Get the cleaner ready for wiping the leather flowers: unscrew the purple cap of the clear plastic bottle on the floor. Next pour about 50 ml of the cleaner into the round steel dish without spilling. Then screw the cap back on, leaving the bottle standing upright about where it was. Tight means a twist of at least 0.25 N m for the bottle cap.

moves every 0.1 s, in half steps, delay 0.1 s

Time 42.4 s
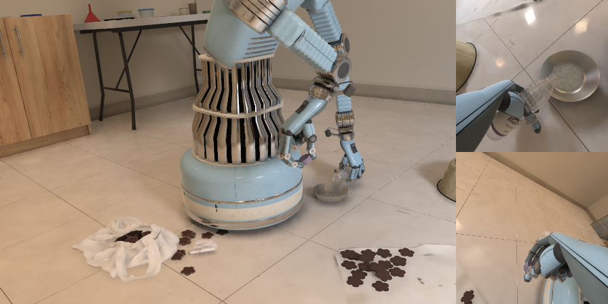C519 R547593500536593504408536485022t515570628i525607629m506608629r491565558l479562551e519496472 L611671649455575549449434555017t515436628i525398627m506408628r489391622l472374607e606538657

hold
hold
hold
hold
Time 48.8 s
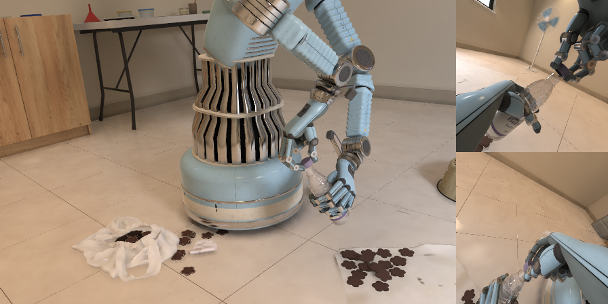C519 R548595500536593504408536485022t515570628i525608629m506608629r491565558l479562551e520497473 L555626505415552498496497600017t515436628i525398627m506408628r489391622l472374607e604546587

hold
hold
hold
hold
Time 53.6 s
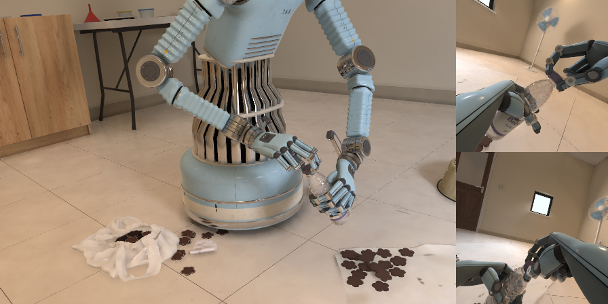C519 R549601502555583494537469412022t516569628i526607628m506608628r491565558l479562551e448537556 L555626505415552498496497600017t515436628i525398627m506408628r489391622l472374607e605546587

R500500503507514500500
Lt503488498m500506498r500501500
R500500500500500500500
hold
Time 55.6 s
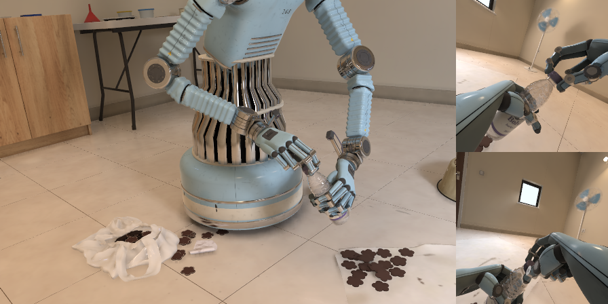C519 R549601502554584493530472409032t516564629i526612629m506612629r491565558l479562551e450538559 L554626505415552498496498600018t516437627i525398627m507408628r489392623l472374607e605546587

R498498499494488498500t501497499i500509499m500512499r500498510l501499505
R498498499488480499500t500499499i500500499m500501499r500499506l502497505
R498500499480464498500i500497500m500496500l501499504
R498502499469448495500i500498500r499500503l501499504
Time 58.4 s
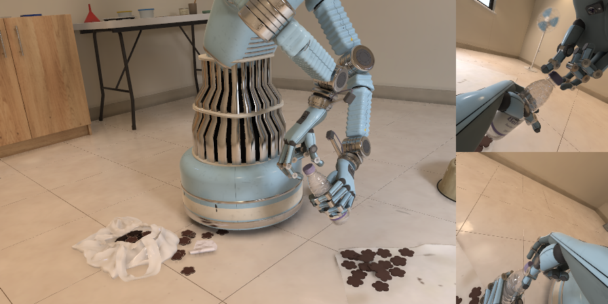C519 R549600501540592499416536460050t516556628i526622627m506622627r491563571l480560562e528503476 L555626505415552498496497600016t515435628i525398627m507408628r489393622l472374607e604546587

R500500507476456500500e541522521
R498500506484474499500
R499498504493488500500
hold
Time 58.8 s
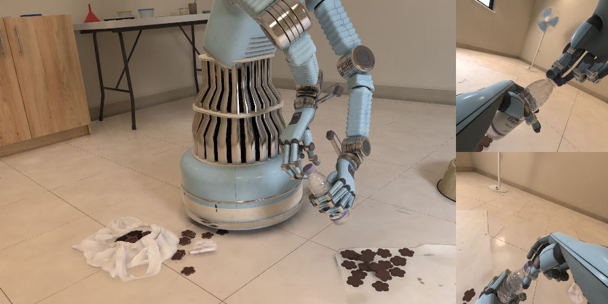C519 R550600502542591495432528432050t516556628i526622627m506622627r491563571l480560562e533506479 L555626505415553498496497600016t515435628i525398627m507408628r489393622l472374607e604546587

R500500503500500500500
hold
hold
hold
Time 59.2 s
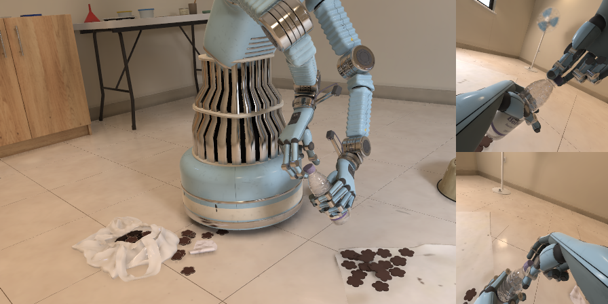C519 R550600502542591495432528432050t516556628i526622627m506622627r491563571l480560562e533506480 L555626505415553498496497600016t515435628i525398627m507408628r489393622l472374607e604546587

hold
hold
Rt500505499i500495500m500495500
hold
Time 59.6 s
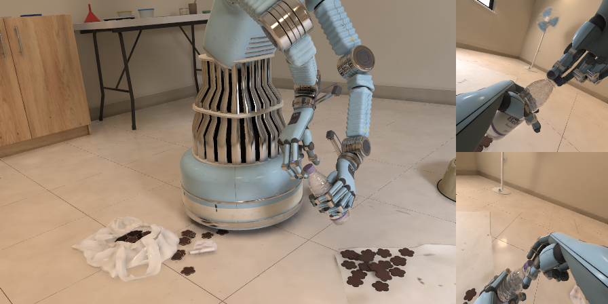C519 R550600502542591495432528432049t516556628i526622627m506622627r491563571l480560562e533506480 L555626505415552498496497600016t515435628i525398627m507408628r489393622l472374607e604546587

Rt500505499i500495500m500495500
Rt500505499i500495500m500495500
Rt500505499i500495500m500495500
R500500500502502501500t500505501i500495500m500495500
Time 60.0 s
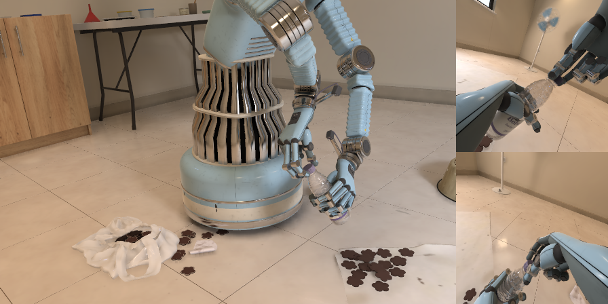C519 R550600502542591495432528432033t516565627i526615627m506615627r491563571l480560562e533506480 L555626505415552498496497600016t515435628i525398627m507408628r489393622l472374607e604546587

R500500500502504501500t500505500i500495500m500495500
R500498500503506500500t500503501i500495500m500495500
R500498500507512500500t500504500i500499500m500499500
R501498498514524500500t501510498i499495499m500496499r500500497l501500497
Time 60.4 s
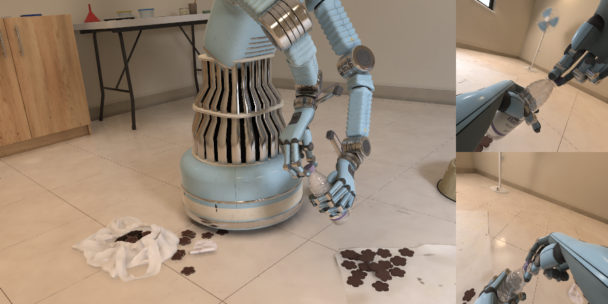C519 R550600502541591496430529435026t516569627i526610628m506611627r491563571l480560562e532506479 L555626505415552498496497600016t515435628i525398627m507408628r489393622l472374607e604546587

R501500496523540502500t501517495i498492498m500492497r500500496
R501500496532556503500t502518495i498490498m500490497l501500496 Lt502487497m499508497
R500500497541570504500t502516496i499489498m500489497r500500496l501500496
R500498497548580504500t502516497r500500496
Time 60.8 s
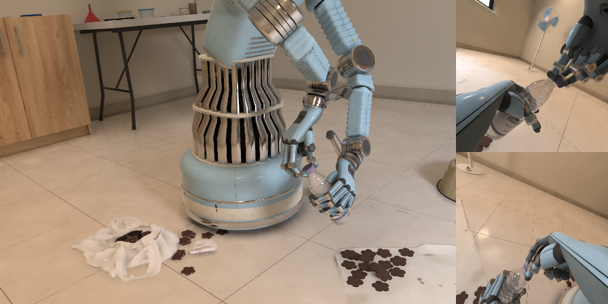C519 R550600501538592500412537470023t516572626i525611627m507612627r491563568l480561559e524501474 L554626505415553498496497600016t515436627i525398627m507408627r489393622l472374607e604546587

R501498496551586504500r499500496l500500497
R499500494551586504500r499500496l500500497
R496502495549586503500
R497502498549586503500r500500496l500501497
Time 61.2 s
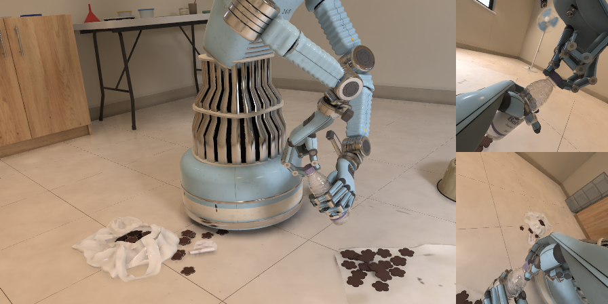C519 R550600501539592510415531543022t515572628i526610627m507611627r490563563l479561555e509501473 L555626505415553498496498600017t515437627i525398627m507408627r489393622l472374607e604546587

R496502499551586504500
R494502498551584504500
R494502501549584503500t503516495r499501498l500501498
R494502501549586503500
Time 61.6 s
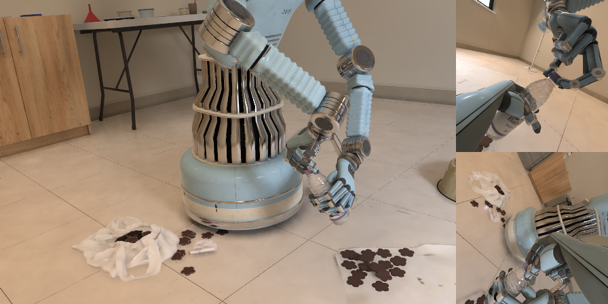C519 R550601500545588517461502592022t515572628i526610627m507611627r491562560l478562552e497509476 L555626505415552498496498600017t515437627i525398627m507408627r489393622l472374607e604546587

R493502503551586504500e438542530
R495502504551586504500r500502499
R495502504549586503500
R495502507549586503500
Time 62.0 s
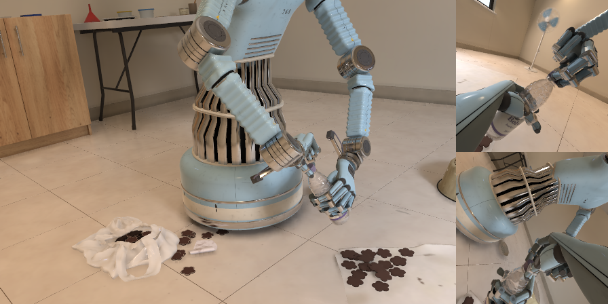C519 R549601500553583516525466591022t516572627i526610627m507611627r490564558l478563551e482517483 L555626505415552498496498600017t515437627i525398627m507408627r489393622l472374607e605546587

R495502507549586503500
R497500508550588501500
R497500508550588501500
R499500509549586503500e424518574
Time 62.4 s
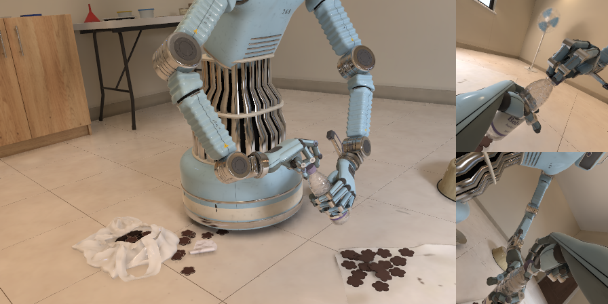C519 R549601501559580509572442539022t516572627i526610627m507611627r490565558l478563551e464523497 L555626505415552498496497600017t516437627i525398627m507408627r489393622l472374607e605546587

R499498509549586503500e427518583
R500498507549586503500e429524602
R501498506545578502500
R501498506538568502500t507516496l501500500
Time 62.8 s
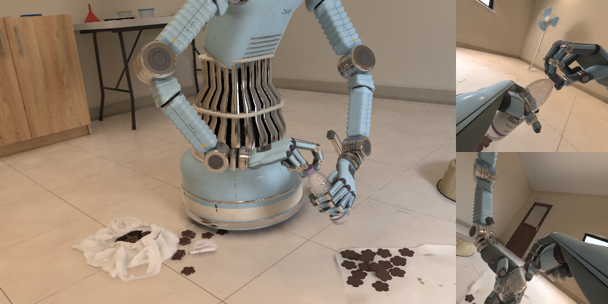C519 R549601501560580501576444467022t512572627i526609627m507612627r490565558l478563551e450528517 L555626505415552499496497600017t516436627i525398627m507408627r489393622l472374607e605545586

R501498506532560503500
R499498504529552501500e484528611
R499498502524544500500
R502498501520536502500t508517495i498495499m499486496
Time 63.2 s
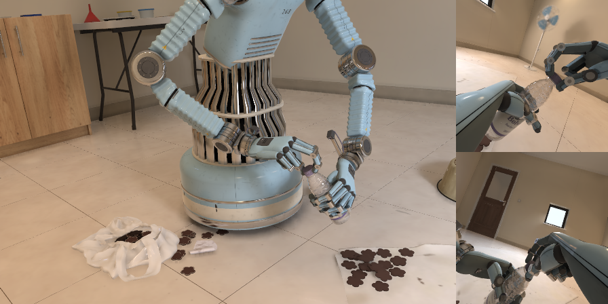C519 R549601502557582496555458428021t513572627i526606627m508613628r490565558l478563551e445533540 L554626505415553500497496600016t516436627i525398627m506408627r489394622l472374607e605545586

R500498500514528500500
R500500500510520500500t505515492i499497500m498484496
Rt501516492i500494499m498480495
R498500499
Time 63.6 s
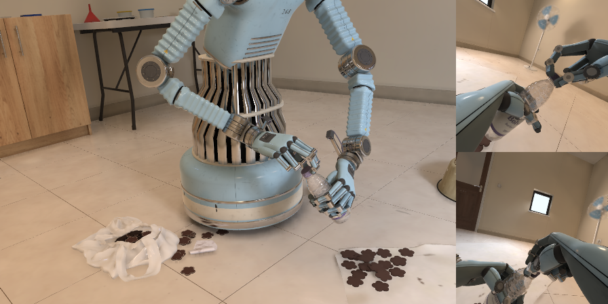C519 R549601502556583494541466416012t520578626i524601626m507612627r490565558l478563551e447536551 L554626504415553499497496600016t516436627i525397627m506409627r489394622l472374607e605545586

R498502499500502500500t499510496i500495499m500485497 Lm500506499r500501500
Rt499510496m500485497
Rt497512495m500487497
Rt497513495i500498500m499486497
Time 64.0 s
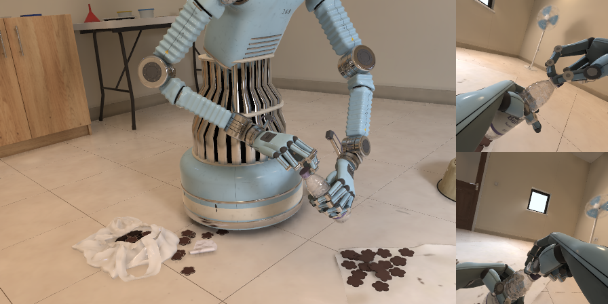C519 R549601502556583494540466415005t520581625i524596625m507608627r490565558l478563551e447536552 L554626505415553499496496600017t516436627i525397627m507408627r489395622l472374607e605546587

hold
hold
hold
R498502499
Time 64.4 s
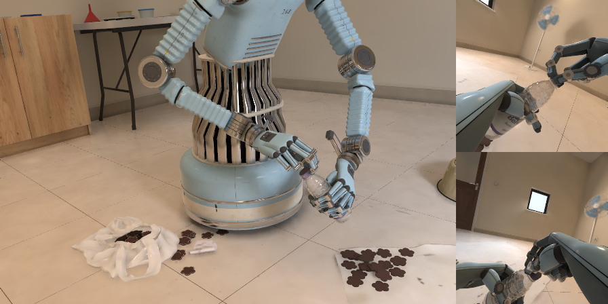C519 R549601502556583493540466415004t519582625i525595625m506609628r490565558l478563551e447536552 L554627504415553499496496600017t517436627i525397627m507408628r489395622l472374607e605546587

hold
hold
hold
Rt499513495m500485496
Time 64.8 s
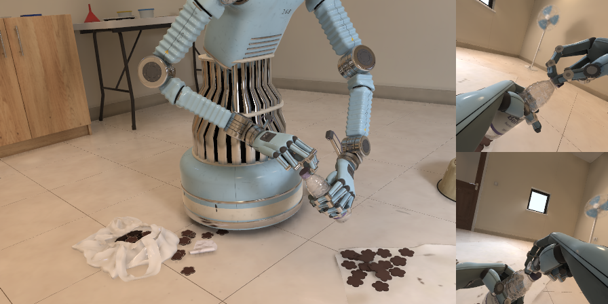C519 R549601502556583493540466415004t519582625i525595625m506609628r490565558l478563551e447536552 L554627504415553499496496600017t517436627i525397627m507408628r489395622l472374607e605546587

Lt499486498i499509499r500501500
hold
Rt498514494i499497500m499484496
hold
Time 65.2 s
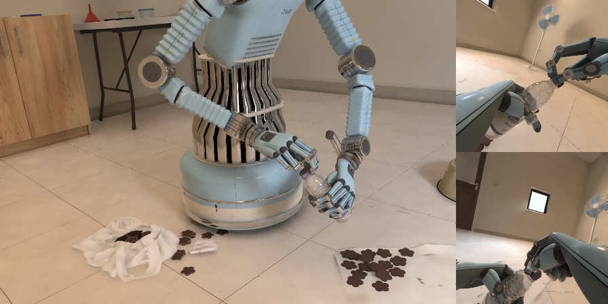C519 R549601502556583494540466415003t520582625i525595625m507609628r490565558l478563551e447536552 L554626504415553499496496600015t516434628i525397627m507409628r489396622l472374607e605546587

hold
Lt499494497i499508498m499505498r500501500
Rt499513494i499496498m500489496
Ri499493498m500494498 Lm499503499
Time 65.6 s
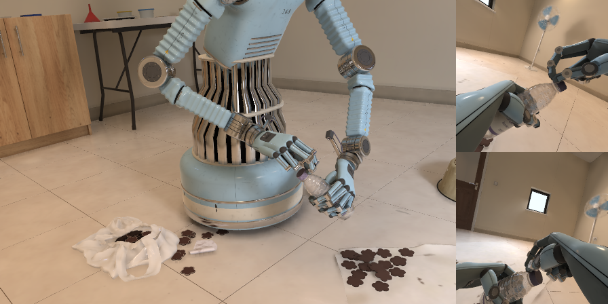C519 R549601502556583493540466415000t518588623i525597626m506596625r490565558l478563551e447536552 L554626505415553499496497600004t515428627i524402627m506413626r489396622l472374607e605546587

Lr500501500
hold
Rt499494502i501500501m500504502r500498510l501498509
Rt499485505i501513501m500516502
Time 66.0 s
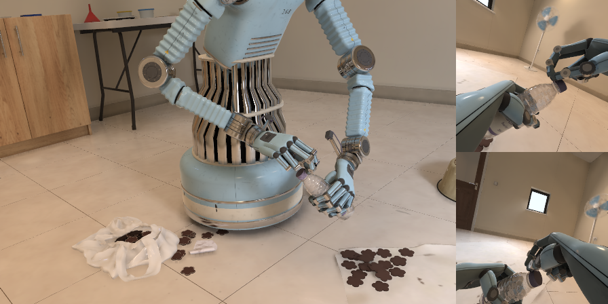C519 R549601502556583493540466415000t518589623i525597626m507596625r490565558l478563551e447536552 L554626505415553498496497600004t515428627i524402626m506413626r489397622l472374607e605546587

Rt499472505i501518502m500525502
Rt499471503i500520500r500500503 Li500504499m500501500r500501500
R498504503498496499500t498475501r500500503l501501502
R496506502494490498500t497481498
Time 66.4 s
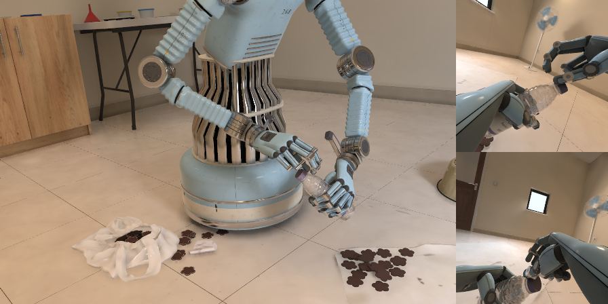C519 R549600502556583493540466415031t519569627i526615628m507618628r491563568l478561560e447536552 L554627505416554498496498600004t514429627i524403626m506414626r489397622l472373606e604546587

R496504499491482496500t499496499i500502500r500500503l501500502
R495504497489478492500t499501500 Lt501493499i499508499r500501500
R493506495486474492500t500504502 Lt501490499
R492504497486474492500t499501502r500501500l501500501
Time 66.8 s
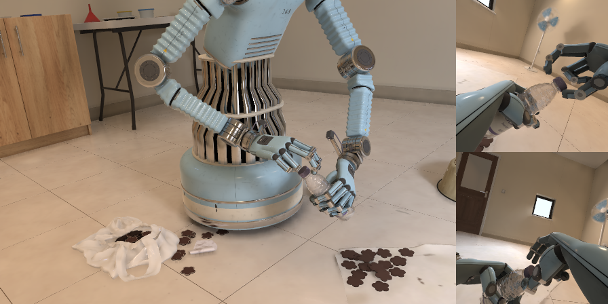C519 R548602501560580495549458424049t516555627i526620627m507621627r491562571l479561562e446534538 L555626505415553498496497600004t515429627i525403626m506413626r489399622l472374607e605546587

R494502498490478493500t500502498
R497502498495486497500t500504497
Rt500504498
Rt500503498
